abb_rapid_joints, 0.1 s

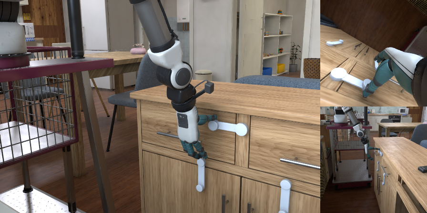R joints -1 68 29 106 122 -4 -17, 764 237 646, 8 88 -47, -4 -47 -88, 96, tips 15 -12 123, 21 106 124, 4 106 125, -13 107 122. Camera 1197 -534 944, -60 76 -23, 79 61 -3
MoveAbsJ [-0.8,67.6,29.5,105.9,122.4,-3.6,-16.5], vmax, fine, tool0;
g_MoveTo 96.0;
Set_thumb [15.0,-12.0,123.1];
Set_index [21.1,105.7,124.2];
Set_middle [3.9,106.3,125.3];
Set_ring [-12.5,106.7,121.6];

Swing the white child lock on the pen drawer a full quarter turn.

MoveAbsJ [-2.8,69.2,26.8,104.8,122.0,-1.1,-15.7], vmax, fine, tool0;
Set_thumb [14.9,-12.0,123.1];
Set_ring [-12.6,106.7,121.6];
